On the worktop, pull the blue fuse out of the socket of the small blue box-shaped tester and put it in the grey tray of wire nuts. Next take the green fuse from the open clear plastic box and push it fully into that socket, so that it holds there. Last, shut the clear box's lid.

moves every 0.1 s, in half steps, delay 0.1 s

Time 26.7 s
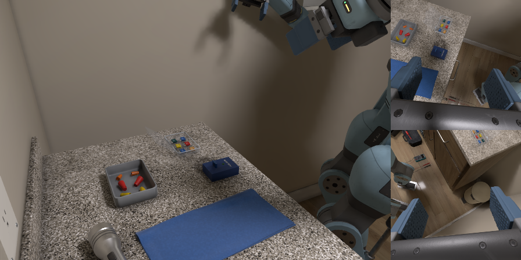C526 R545525533480568429405468497094e629550602 L548524384451561563581506558094e652554351

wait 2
L498502501498502501500
L494504505494506505500
L492508506491510508500
L487510509489512509500
L484512512484516512500e480504496
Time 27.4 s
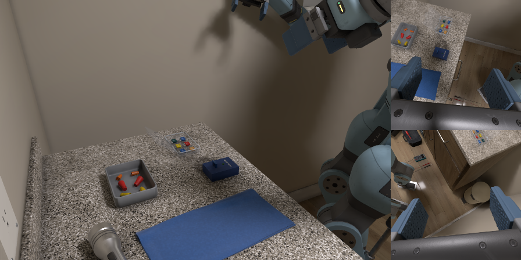C526 R545525534480568429405468497094e629550602 L546526385452562562584512553094e651554350

L481516513481520515500e478504497
L479518514478524516500e477502493
L478520518475528520500e474500490
L475524521472532523500e471500491
L472526525470534524500e467500490
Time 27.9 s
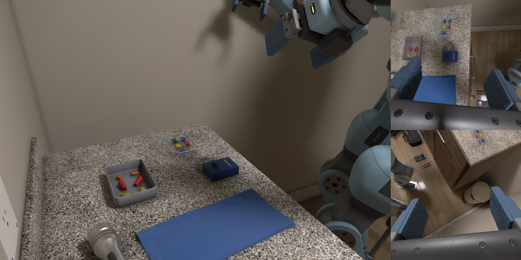C526 R545525533480568429405468497094e629550602 L541531389455567560589535528094e645555349

L471528527465538525500e464498489
L471530527463542526500e462498488
L470530529462548528500e460496488
L470532530460552529500e458496487
L470534530455554532500e456494487
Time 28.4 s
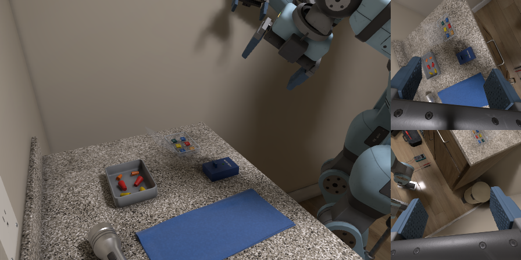C526 R545525533480568429405468497094e629550602 L532539397460575553578558476094e635554346

L472536531455558532500e456494487
L474536530453562532500e456490487
L475536528451564531500e456488487
L475538528449566530500e454486486
L477538526448570528500e454486486
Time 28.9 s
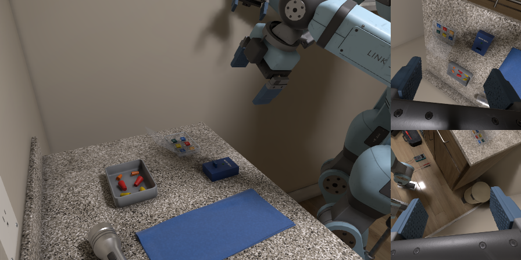C526 R545525533480568429405468497094e629550602 L525549405462584539527550418094e622552342

L478538523446572527500e454484488
L479538521446574525500e456482487
L482538518445574523500e458480487
L483536514443574522500e460480488
L484534510444576520500e460480486
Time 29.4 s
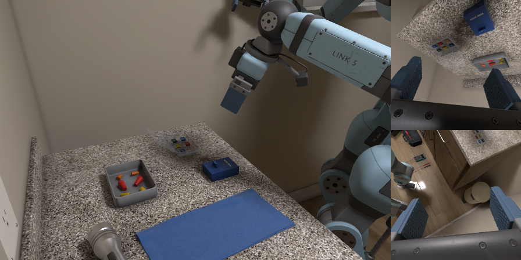C526 R545525533480568429405468497094e629550602 L519560411461590519456500410094e610547338

L488532507443576516500e462478486
L489532503441574513500e464476487
L488530498442570512500e466474488
L489528496445568510500e470476489
L491526495443568508500e472476489
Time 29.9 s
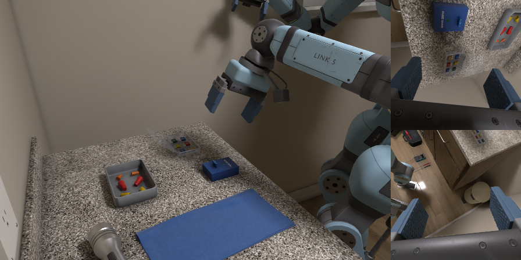C526 R545525533480568429405468497094e629550602 L515569412454589499415455473094e599541335

L492526491444564504500e472474489
L493522489447560503500e474474488
L493520488449556501500e478476489
L494518486449552501500e480478490
L496516486452548500500e481478492
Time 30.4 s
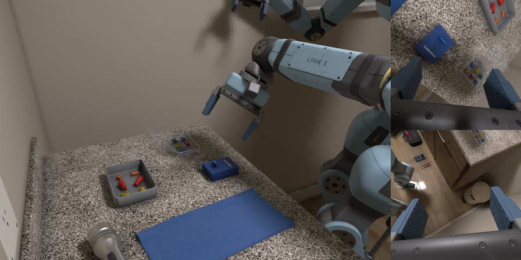C526 R545525533480568429405468497094e629550602 L513575409445582484422458546094e592534332

L496514486456542499500e485482493
L496512486461538498500e488482492
L498510487465534498500e488482492
L498508487470528497500e489484495
L497506489473524498500e493488496
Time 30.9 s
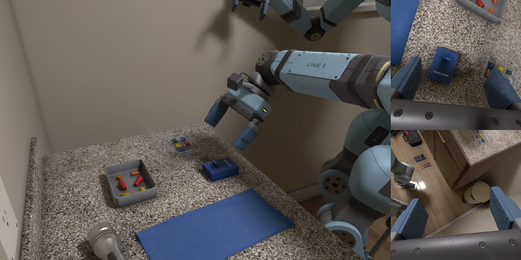C526 R545525533480568429405468497094e629550602 L512579406438575475447484583094e588528330

L499504491478520497500
L500504494484514499500
L499502496488510498500
L501502498
L500502500498502499500
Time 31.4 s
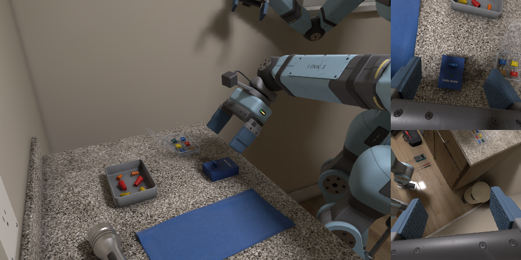C526 R545525533480568429405468497094e629550602 L512580404435571472460500592094e586526329

L500500500
hold
hold
L498504499504500495460
L496508499505500489460
L494514498508500481460
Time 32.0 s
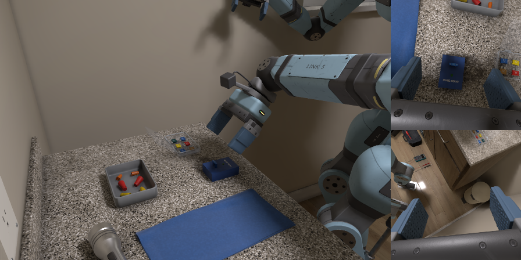C526 R545525533480568429405468497094e629550602 L512580404437573473461500592094e586525329

L493518496510500476460
L491520495513498472466
L493522496513498471500
L493522496514500469500
L492520498514500469500
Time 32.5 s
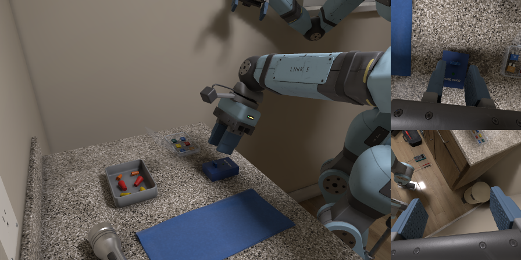C526 R545525533480568429405468497094e629550602 L510586402457588481460500592031e583524329

L492518498513500471500
L492518498513500472500
L495522496511500476500
L497526497510500482500
L498526499505500491500
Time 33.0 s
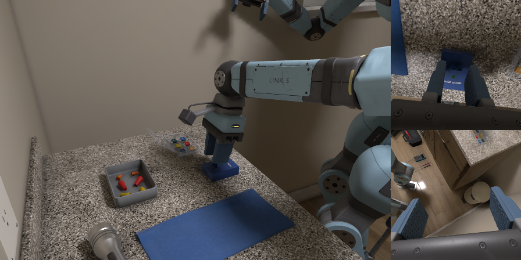C526 R545525533480568429405468497094e629550602 L508592402482598492460500592031e580524331

L500522500
L500514500
hold
hold
L500500500500500500469
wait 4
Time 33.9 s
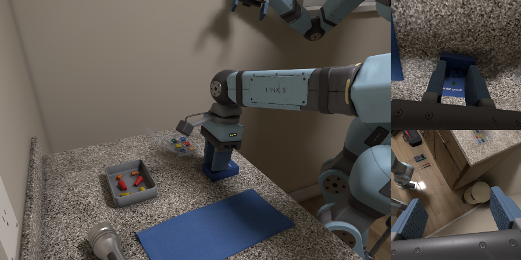C526 R545525533480568429405468497094e629550602 L508596402484598493460500592031e580527333

hold
hold
hold
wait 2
L500510500499500502500
L500518500496500505500
